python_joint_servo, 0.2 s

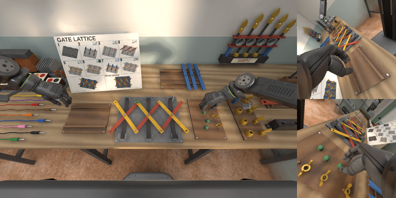R joints 80 66 -109 90 128 -52 -87, 448 -292 48, -1 0 -100, 1 100 0, 21, tips 13 22 105, 20 56 106, 6 56 105, -8 34 55, -18 33 50. L joints 99 81 -113 98 128 -69 -86, 413 362 150, 0 0 -100, 0 100 0, 20, tips 13 -23 104, 20 -56 105, 6 -56 105, -8 -34 56, -18 -33 50. Torso joints 740. Base. Head 0 55. Camera 125 0 599, 57 0 -82, 0 -100 0
right.servo_j([1.391, 1.149, -1.896, 1.578, 2.237, -0.910, -1.523])
right.gripper.move(0.021)
right.move_thumb(0.013, 0.022, 0.105)
right.move_index(0.020, 0.056, 0.106)
right.move_middle(0.006, 0.056, 0.105)
right.move_ring(-0.008, 0.034, 0.055)
right.move_little(-0.018, 0.033, 0.050)
left.servo_j([1.736, 1.419, -1.980, 1.708, 2.226, -1.197, -1.493])
left.gripper.move(0.020)
left.move_thumb(0.013, -0.023, 0.104)
left.move_index(0.020, -0.056, 0.105)
left.move_middle(0.006, -0.056, 0.105)
left.move_ring(-0.008, -0.034, 0.056)
left.move_little(-0.018, -0.033, 0.050)
torso.move(0.740)
base.move(0.000, 0.000, 0.000)
head.move(0.000, 0.959)

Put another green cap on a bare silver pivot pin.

right.servo_j([1.372, 1.140, -1.894, 1.566, 2.240, -0.899, -1.547])
right.move_index(0.020, 0.057, 0.106)
right.move_middle(0.005, 0.056, 0.105)
right.move_little(-0.017, 0.033, 0.049)
left.move_little(-0.017, -0.033, 0.050)
